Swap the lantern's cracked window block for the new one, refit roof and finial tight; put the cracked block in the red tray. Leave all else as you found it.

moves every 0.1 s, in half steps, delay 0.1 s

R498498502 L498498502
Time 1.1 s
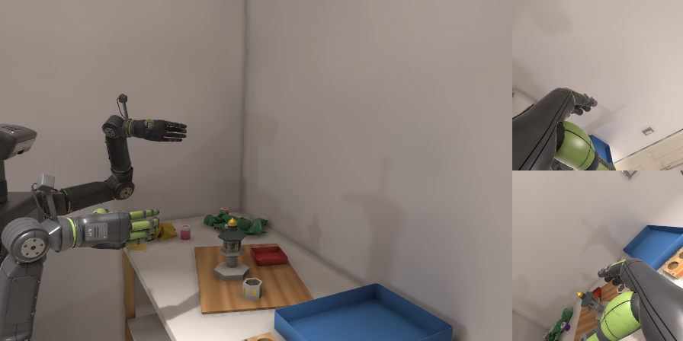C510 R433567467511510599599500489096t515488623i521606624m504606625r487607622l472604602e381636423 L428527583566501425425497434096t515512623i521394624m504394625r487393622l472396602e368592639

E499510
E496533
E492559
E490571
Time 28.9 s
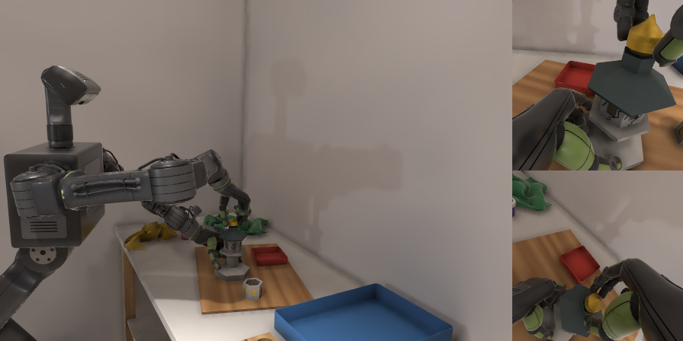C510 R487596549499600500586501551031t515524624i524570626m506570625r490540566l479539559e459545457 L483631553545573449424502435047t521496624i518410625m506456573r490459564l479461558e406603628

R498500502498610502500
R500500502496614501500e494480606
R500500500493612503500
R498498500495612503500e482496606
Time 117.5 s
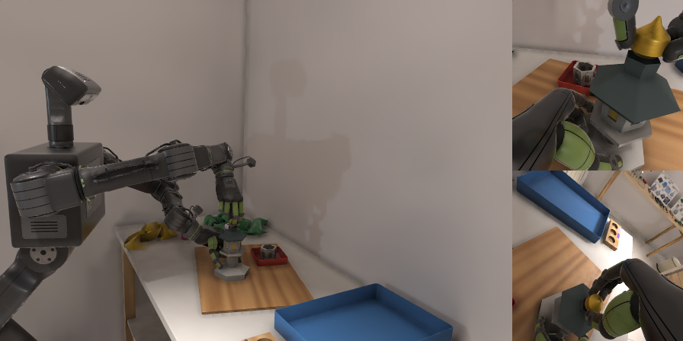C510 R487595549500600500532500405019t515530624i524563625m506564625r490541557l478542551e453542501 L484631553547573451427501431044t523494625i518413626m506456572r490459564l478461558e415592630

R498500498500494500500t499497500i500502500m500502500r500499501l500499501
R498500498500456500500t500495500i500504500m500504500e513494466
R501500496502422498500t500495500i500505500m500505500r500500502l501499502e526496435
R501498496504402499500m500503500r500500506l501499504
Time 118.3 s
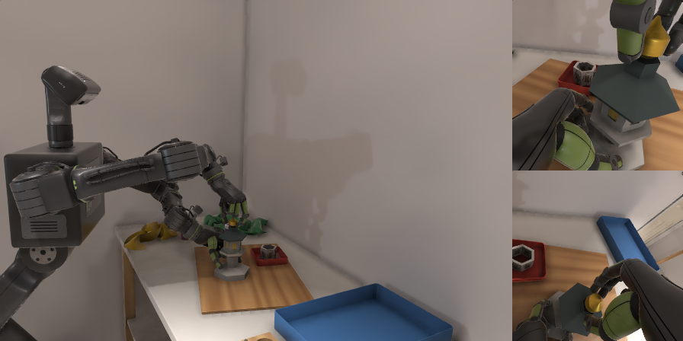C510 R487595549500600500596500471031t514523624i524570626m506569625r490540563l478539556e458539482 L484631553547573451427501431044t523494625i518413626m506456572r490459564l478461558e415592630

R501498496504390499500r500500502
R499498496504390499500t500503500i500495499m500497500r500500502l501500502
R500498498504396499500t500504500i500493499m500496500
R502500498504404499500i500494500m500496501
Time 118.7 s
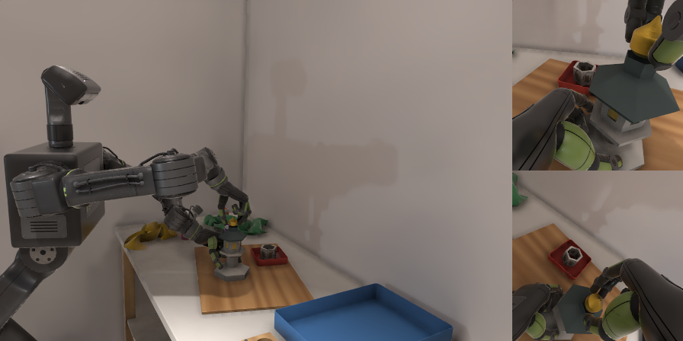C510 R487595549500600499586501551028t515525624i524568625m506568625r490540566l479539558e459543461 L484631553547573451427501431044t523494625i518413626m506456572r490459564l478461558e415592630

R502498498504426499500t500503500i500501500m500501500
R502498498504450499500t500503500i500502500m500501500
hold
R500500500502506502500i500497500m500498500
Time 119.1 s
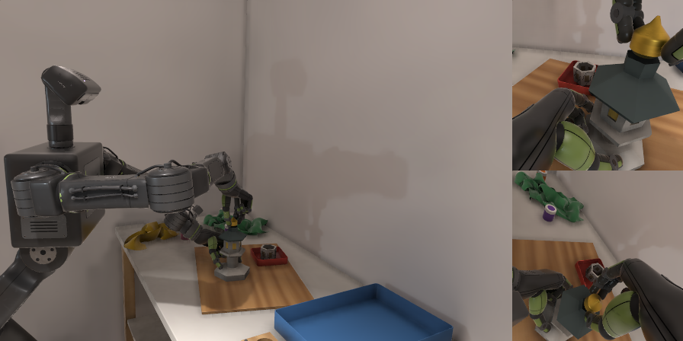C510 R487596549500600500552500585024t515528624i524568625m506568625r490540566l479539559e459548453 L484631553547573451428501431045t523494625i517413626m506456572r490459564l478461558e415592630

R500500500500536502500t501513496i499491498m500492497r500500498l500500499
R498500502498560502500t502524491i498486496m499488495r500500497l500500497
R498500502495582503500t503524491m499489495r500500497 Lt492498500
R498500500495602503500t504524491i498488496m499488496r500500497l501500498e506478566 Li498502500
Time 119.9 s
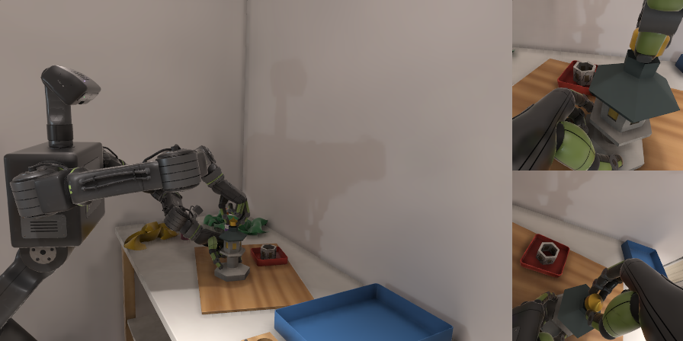C510 R487595549500600501599500489018t515531623i524564625m506564624r490540560l479540554e460542471 L484631553547573451427501431044t523494625i518413626m506456571r490459564l478461558e415592630

R500498500495614503500
R500498498495612503500r500501498l500501498
R500498498497602504500e475508585 Lt492497500i497503500
R500498498497588504500t504523491i498489496m500490496e469488574 Lm500500499r500500499l501500499
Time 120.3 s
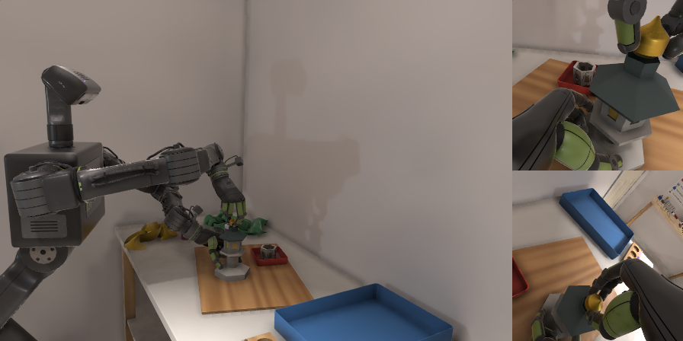C510 R487595549500600500559500419018t514531623i524564625m506564624r491540558l479541552e456543492 L484631553547573451427501431045t523494625i518412626m506456571r490459564l478461558e415592630

R498498498498562502500t501510498i499496499m500496499e473484557 Lr500500498
R498498498500538500500t500499500i500501500m500501500r500499501l500499501e481486532 Lm500500498l500499498
R498498498500518500500t500497500i500503500m500503500
Rt500496500i500504500m500504500
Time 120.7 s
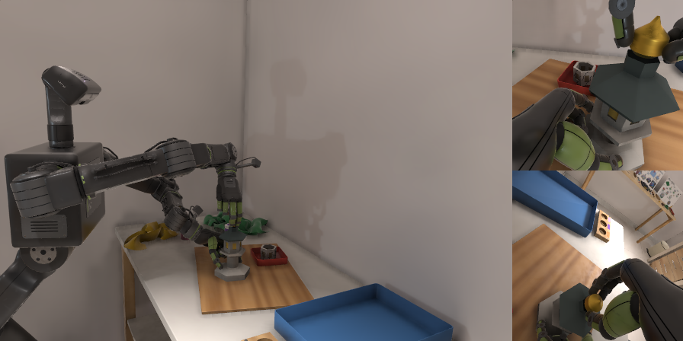C510 R487595549501600500522500402021t514529624i524565625m506565625r491540558l478541552e451541504 L484631553547573451427501431045t523494624i518412626m506456570r490459562l479460556e415592629

hold
Rm500501500 Lt492498500m500500501
R500498498500498500500t501498500i500501500r500500503l500500502 Li498502500l501500501
R500500498502478500500m500501500r500500504e511502483
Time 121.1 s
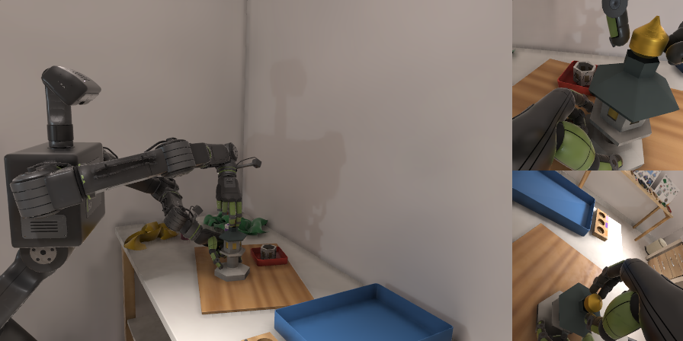C510 R487595549500600500521500402028t514526624i524568625m506569625r491540558l478540553e450541505 L484631553547573451427501431045t523494624i517412626m506456570r490459562l478460556e415592630

R498500498502450500500m500501501l501499505
R499500496502422498500t500499501i499501501r499501504e526494435 Lr500500501
R499498496502402498500r499501504l500499504e529496417 Lt492498500m500500501
R500498498504392499500l500500502e526498407 Lt492499500i497501500
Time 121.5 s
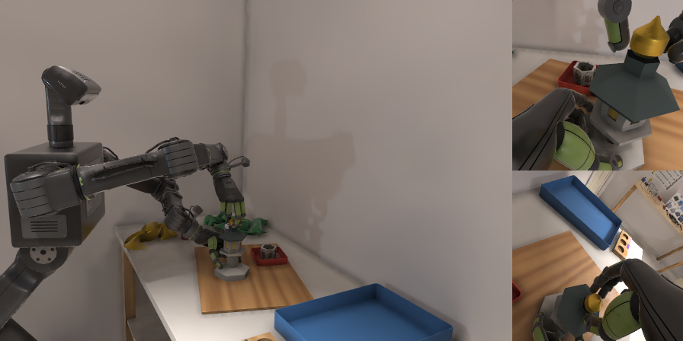C510 R487595549500600500560500420031t515524624i524570626m506570625r490540564l479539558e454540497 L484631553548573451428501431045t523494624i518412626m506456570r491459562l479460557e415592630

R500498498504388499500 Ll500501501
R498498498502388498500e516506397 Lm500500501r499500501
R498498498503388496500
R498500498504390499500
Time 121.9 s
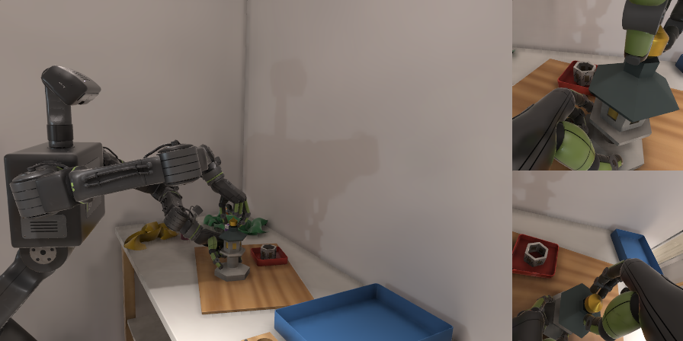C510 R487595549500600499600500492031t515524625i523570626m506570625r490540566l479539559e459540477 L484631553548573451428501431045t523494624i517412626m506456571r490459563l479461558e415592630

R498498498504390499500t500505500i500495500m500496500
R500498498504396499500t500506500i500493500m500495500 Lt492498500
R503498496504406499500t500506500m500494500 Li498502499
R502498498504426499500t500503499i500497499m500499499 Lm500500499
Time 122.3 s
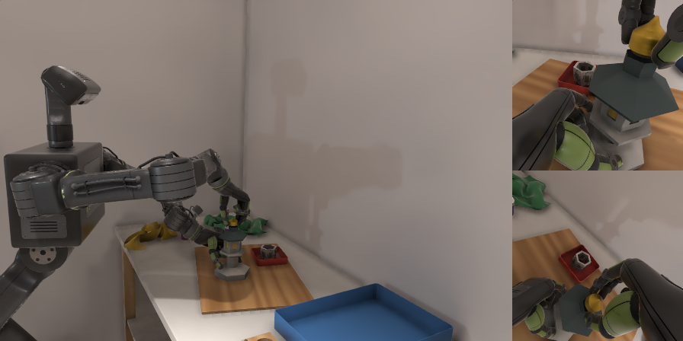C510 R487596549500600499575501566023t515528625i524567626m506566626r490540566l479539559e459544457 L484631553547573451428501431045t523494624i517412626m506456572r490459564l479461558e415592630

R500500500504450501500t501512496i499492497m500495497r500500499l500500499 Li498502500l500500499
R498498500502480500500t502522492i498487496m500492496r500500497l500500497 Lt492498500
R498498500502506500500t503527489i498485495m500488495l501500497
R498498500500534502500t503527489i498484495r500500497 Lt492499500m500500501l501500500
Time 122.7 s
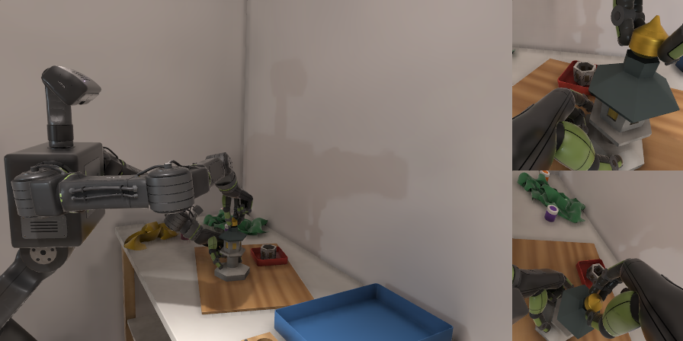C510 R487596549500600500553500584019t515531624i524565626m506564624r490540564l478539557e459548453 L484631553547573451428501431045t523494624i517412625m506456571r490459564l478461557e415592630

R498498500497560504500t503528489i498483494m500487495r500500497l501501498 Li498501500
R498498502497584504500l501501498e505480545 Ll500500501
R498498502495602503500t504526490i497484495m499487495r500500497l500500498 Ll500500501
R500498502496610501500t505524491i497487496m499489496l500500498
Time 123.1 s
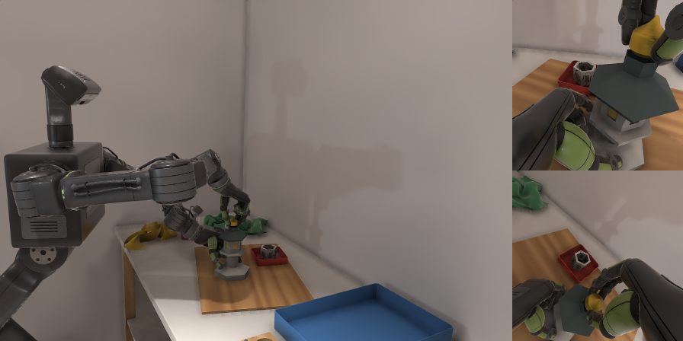C510 R487596549499600501587501549017t513532624i525564625m507564624r490540561l479540555e459545457 L484631553547573451428501431045t523494624i517412626m506456572r490459564l479461558e415592630

R500498500496612501500t505522492i497488496m499490496r500501497l500500498
R500500500495612503500t505520493i497489497m500492497l500501498
R500500500495614503500t504518494i497490497m500493498r500501498 Lm500500501
R500498500495612503500t504517494i498491497m500494498r500501498l500501499 Lr500500501
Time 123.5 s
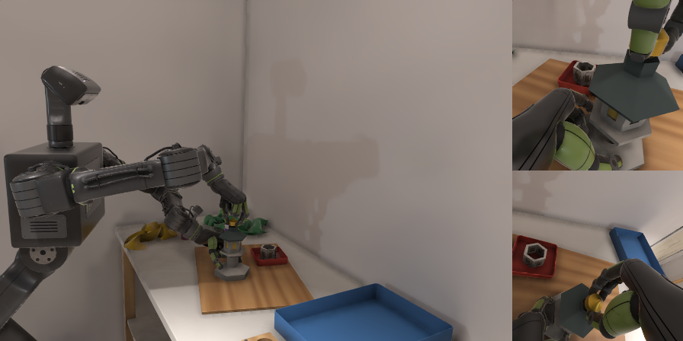C510 R487595549500600501595501468018t514531624i525564625m506563624r490541558l478541552e459541476 L484631553547573451428501431045t523494624i518412626m506456572r490459564l478461558e415592630

R500500498495610503500t504517495r500501499l500501499
R500500498495602503500t504517495r500501499e474510589
R498498498495588503500t504516495i498492498m500495498e470492580
R498498500498562502500t501507498i499497499m500498499e473486557
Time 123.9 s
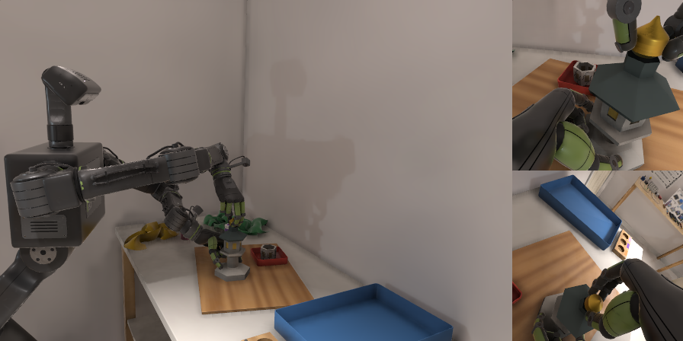C510 R487595549500600500545500411018t514530624i525564625m506563624r490542556l478542551e455543497 L484631553547573451427501431045t523494624i518412626m506456573r490459565l478461558e415592630

R498498498500536500500t499500500i500501500m500501500e483486534
R499498496502496500500t499497500i500502500m500503500r500499500e502494498
R498500498502458500500t500496500i500504500m500505500e513492468
R499500496502424500500t500496500i500504500e523494439
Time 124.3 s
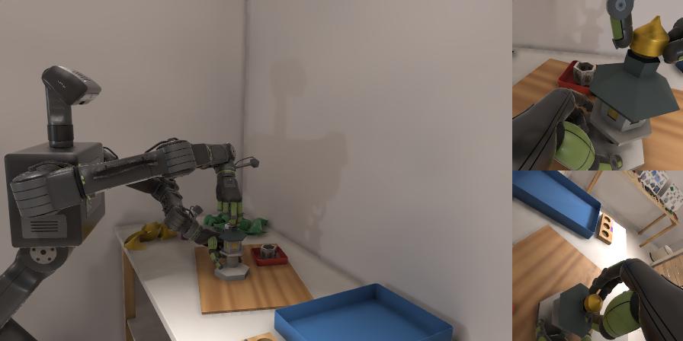C510 R487595549500600500532500405023t514528624i525566625m506566625r490542556l478542551e451541503 L484631553547573451428501431045t523494624i518412626m506456573r490459565l478461558e415592630

R499498496502400498500r500500501l500499501e528496419
R500498498504390499500t501498500r500499504l501498503
R500498498504388499500i499501500r500499503l501498506e521496404
R498498498502388498500i499500500r500499506l500500504e517512399
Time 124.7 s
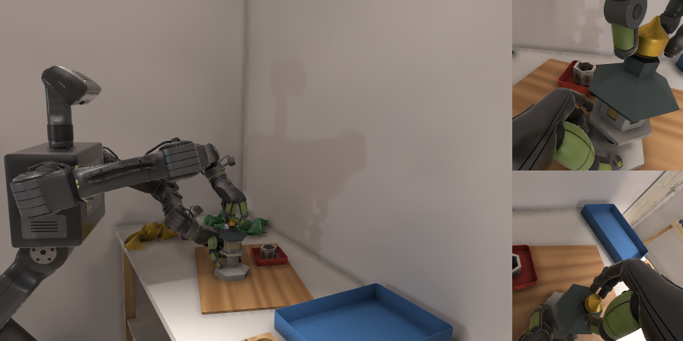C510 R487595549500600500588501452030t514524624i525570625m506569625r490541559l478540553e457539487 L484631553547573451428501431045t523494624i518412626m506456573r490459565l478461558e415592630

R498498498503390496500l500500502
R499500496505390497500m500501501r500499503l500500502
R499498496504390499500t500503500i500496500m500498501r500500503l501499503
R500498498504394499500t500504500i500495500m500496500
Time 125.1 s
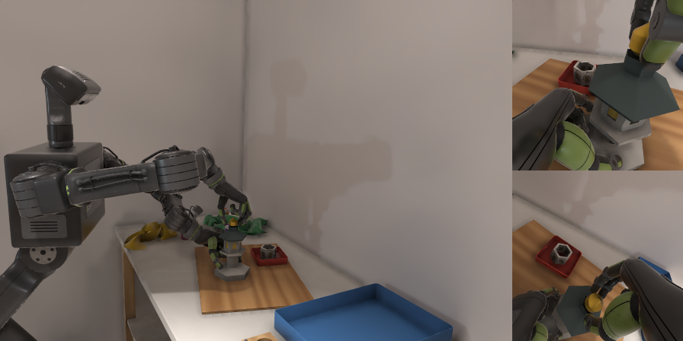C510 R487596549500600499595500532030t515524624i524569625m506570625r490539564l478540557e459541466 L484632553547573451428501431045t523494624i518412626m506456573r490459565l478461558e415592630

R502498498504404499500t500504500i500495500m500495500
R502498498504428499500t500504500i499500500m500495500l500500501
R502498500504452501500t500504500i500501500m501500500
Rt501504499i500495499m500498499
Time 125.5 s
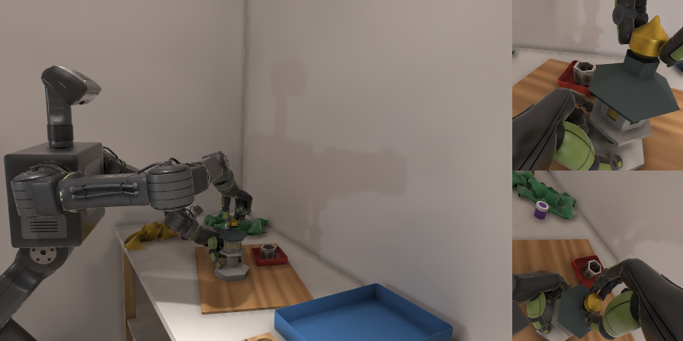C510 R487596549501600500557500582022t515529624i523567626m506565626r490540566l479539559e459547453 L484631553547573451428501431045t523494624i518412626m506456573r490459565l478461558e415592630

R498500500500504500500t501515495i499489497m500492496r500501498l500500498
R498500500500534502500t502524491i498485495m499487494r500500497
R498500500498560502500t502522492i498487496m499488495l501500497
R498498500498584502500t503518494i498489497m500491496r500500497l501501497e504480539
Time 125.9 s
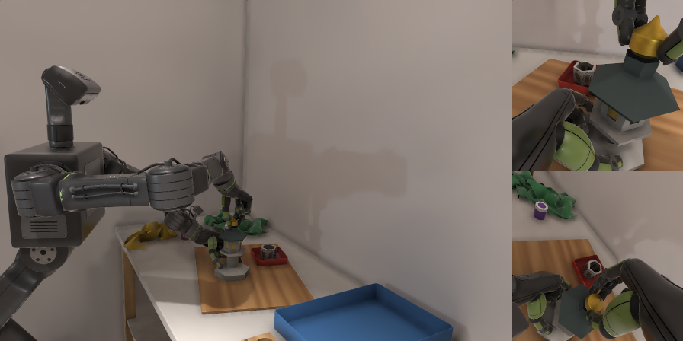C510 R487596549499600500566500575018t514531623i524565625m506563624r491540563l479539558e459547453 L484632553547573451428501431045t523494624i518412626m506456573r490459565l478461558e415592630

R498498500497602504500t504519494i498489497m500491497r500500497
R500500500497610504500t504522492i498487496m500489496r500500497l500500498
R500500500495612503500t505525490i498485495m499488495r500500497l500500498
R500500500495612503500t505527489l500500498
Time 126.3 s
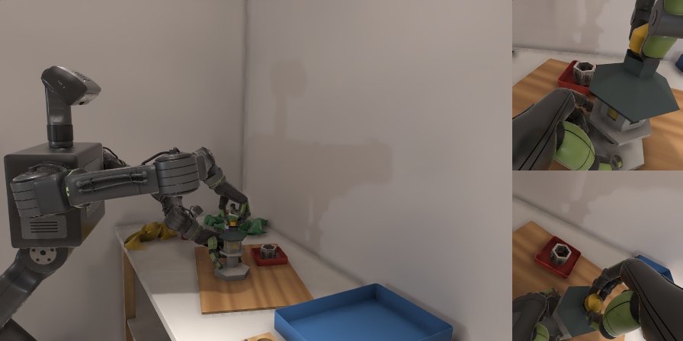C510 R487596549500600501600500510018t514531624i524564625m506563624r491540560l479540555e460543466 L484632553547573451428501431045t523494624i518412626m506456573r490459565l478461558e415592630

R500500500495614503500r499501498l500501498
R500498500495612503500r499501498l500501498
R500498500495612503500t505525490i497487496m501490496
R500498498495602503500t505523491m501491496r500501499l500501499e475510587
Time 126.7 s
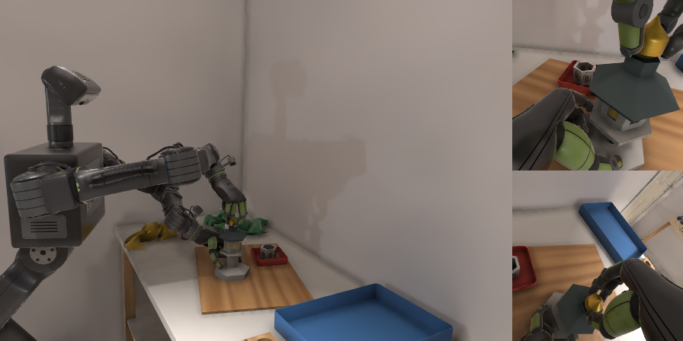C510 R487595549500600501574500433017t514531624i525564625m505562624r490541557l479541552e457542487 L484632553547573451427501431045t523494624i518412626m506456573r490459565l478461558e415592630

R500498498497588504500t504520493i497490497m500492497e470490576
R500498498500564502500t501509498i499496499m499497499e473482557
R498498498500538502500t500499500i501500500m499500500r500499500l500499500e480486535
R498498498500518502500t500498500i501502500m500503500
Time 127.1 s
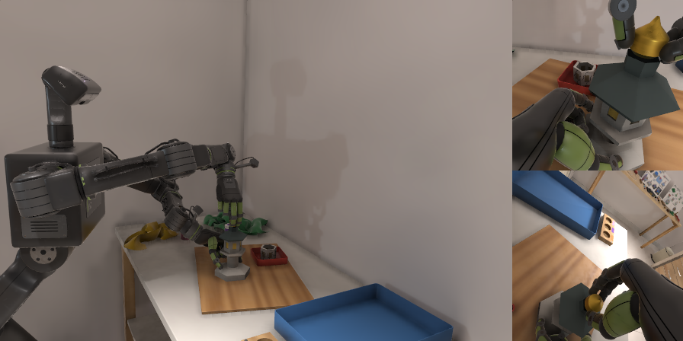C510 R487595549501600500526500403019t514530624i524565625m505563625r490541557l478541551e452542503 L484632553547573451427501431045t523494624i518412626m506456573r490459565l478461558e415592630

Rt500496500i500505500m500505500
Ri500504500
Ri500502500
Rt501498500m500502500r500500503l501499502
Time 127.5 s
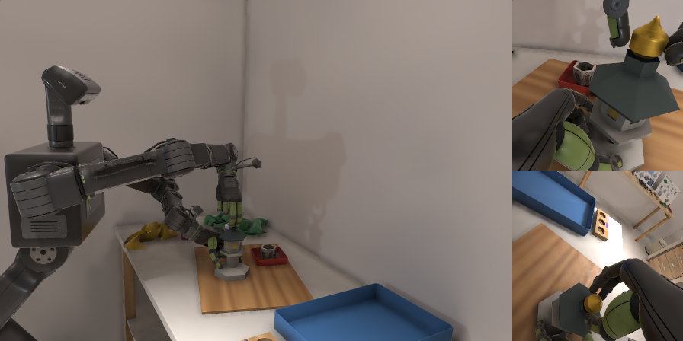C510 R487595549500600500521500402028t514526624i525569625m505568625r490540557l478540552e450541505 L484632553547573451428501431045t523494624i518411626m506456573r490459565l478461558e415592630

R498500498500478500500i499500500r500499504l501499505e509502483
R498498498502452498500m501501500r500500506
R501498496502424498500m501501500e524490437
R501498496502402498500l500500502e528496419
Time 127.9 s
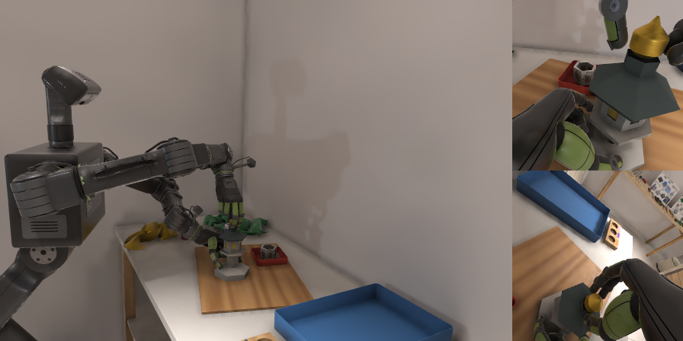C510 R487595549500600500544500410030t515524624i524569625m506569625r490540562l479539556e452540501 L484632553547573451428501431045t523494624i518412626m506456573r490459565l478461558e415592630

R498498498504390499500i500501500r500500502l500500502e527496405
R498498498504388499500r500500502
R498498498502390498500r500500502l500500502e515506399
R498498498502390498500r500500502
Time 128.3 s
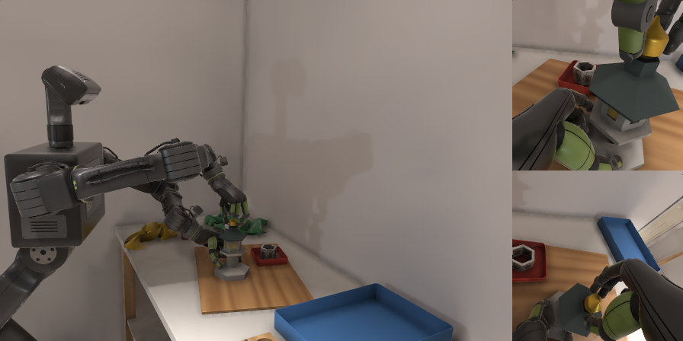C510 R487595549500600500596500471031t515524624i524570625m506570625r490540565l478539558e458539482 L484632553547573451428501431045t523494624i518411626m506456573r490459565l478461558e415592630

R498498498504390499500
R500498498504390499500t500503500i500497500m500497500
R500498498504396499500t500504500i500496500m500496500
R500498498504406499500i500496500m500496500
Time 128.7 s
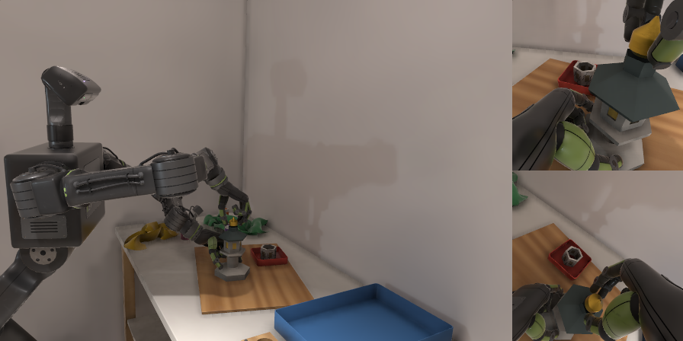C510 R487595549500600499586501550028t515526624i524569625m506568625r490540566l478539559e459542461 L484632553547573451428501431045t523494624i518411626m506456573r490459565l478461558e415592630

R502498498504426499500t500503500i500496500m500499500
R502500498504450499500t500503500i499500500m500501500
Rt500503500
R498500500502506502500t501507498i499495499m500496499r500500499l501500499
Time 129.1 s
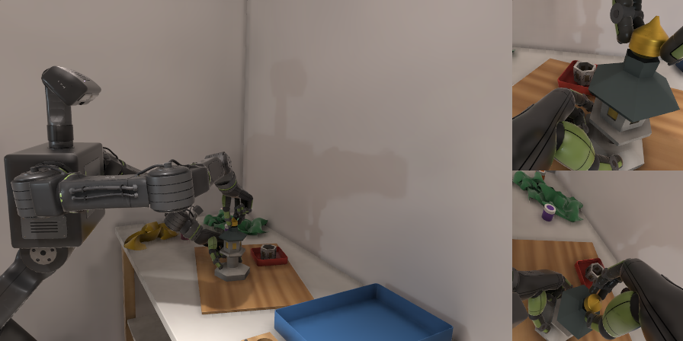C510 R487596549500600500553500585023t515529624i524567625m506567625r490540566l478539559e459548453 L484632553547573451428501431046t523495624i518411626m506456573r490459565l478461558e415592630

R498498500500534502500t502515495i499490497m500491497r500500497l501500497
R498500500498560502500t501512496i499492498m500493498
R498500502498582502500t502514496i499491498m500493498r500500497l501500497
R498498502497598504500t503517494i499490497m499492497r500500497l500500498
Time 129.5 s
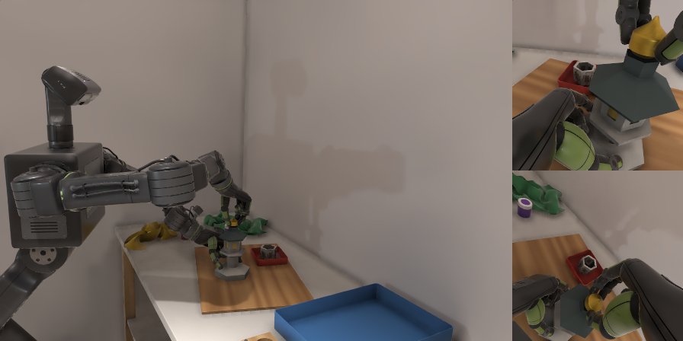C510 R487596549500600500577500564019t514531623i524565625m506565625r490540563l479539557e459546455 L484632553547573451428501431046t523495624i518411626m506456573r490459565l478461558e415592630

R498498502495606503500t504521493i498489497m499490497r500500497l500500498
R500500500496610501500t505524491i498487496m499489495r500500497l500500498
R500498500496612501500t505527489i498486495m500488495r500500497l500501498
R500498500495612503500m500489495l500501498
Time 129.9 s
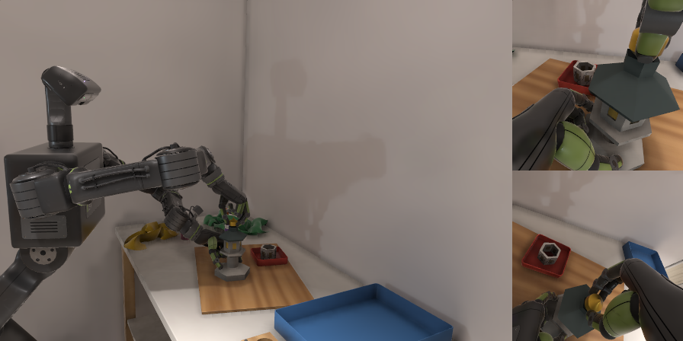C510 R487595549500600501599500490018t514531623i524564625m506563624r490540560l479540554e459540471 L484632553547573451428501431046t523495624i518411626m506456573r490459565l478461558e415592630

R500498500495612503500t505527489r500501498l500501498
R500498498495612503500l500501498
R500498498496602501500
R498498498496590501500t506525491i498488497m500490496e472502579
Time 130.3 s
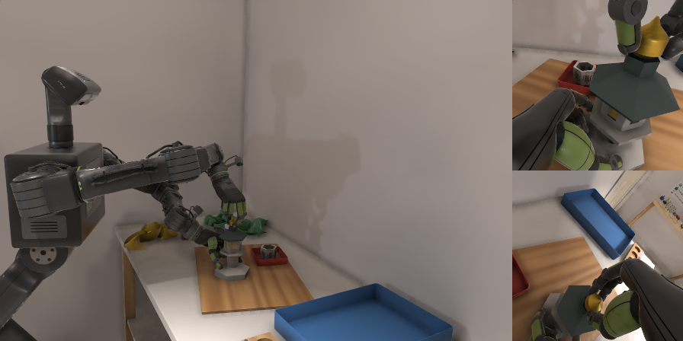C510 R487595550500600501560501420018t513531623i524564625m506563624r491540557l478541552e456542492 L484632553547573451427501431046t523495624i518411626m506456573r490459565l478461558e415592630

R498498498498566502500t503511497i499495499m500495499e471482558
R500498498500540502500t500499500i500501500m500501500l500500501
R498498498502500502500t499497500i500502500m500502500
R498500498502460500500t500496500i500504500m500504500
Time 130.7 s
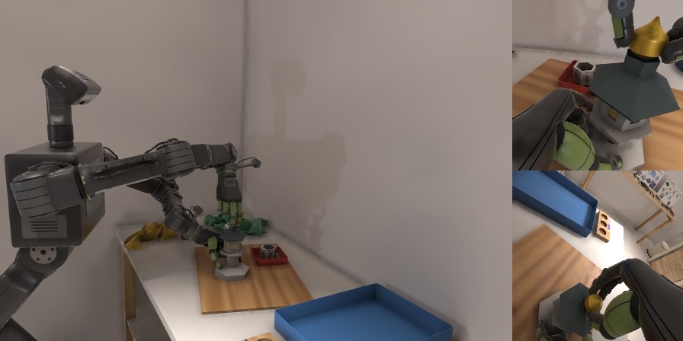C510 R487595550500600500523500403021t513529624i525565625m506565625r491540557l478541552e451541505 L484632553547573451427501431046t523495624i518411626m506456573r490459565l478461558e415592629

R499500496502426498500m500503500e525494441
R499498496502404498500
R498498498502392498500t501498500r500500502l501498502e526496407
R498498498502390498500t501498500i499501500m500501500r499501504l500499504
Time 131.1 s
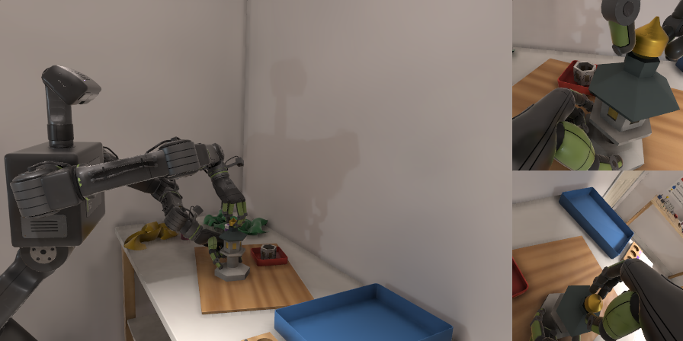C510 R487595549500600500574500432027t513526624i525568625m506568625r491541558l478541552e455539493 L484632553547573451428501431046t523495624i518411626m506456573r490459565l478461558e415592629

R498498498504390499500r499500505e518508397
R500498498504390499500m500501500l500500502
R501500496504388499500m500501500r500500502l500500502
R499498496504390499500t501501500i500498500m500498500r500500504l501499504
